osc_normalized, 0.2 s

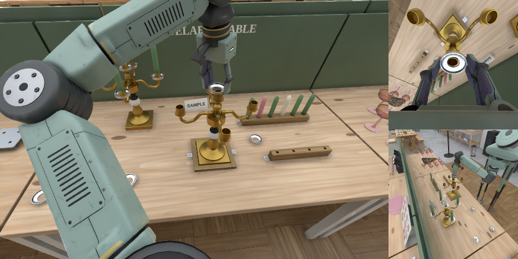R 648 -264 1078, 10 -17 -98, 87 49 0, 56. Base. Camera 232 -29 1352, 67 -26 -70, -36 -93 0

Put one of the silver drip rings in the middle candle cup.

[0.009, -0.020, -0.015, 0.005, 0.013, 0.000, 0.14, 0.000, 0.000, 0.000]
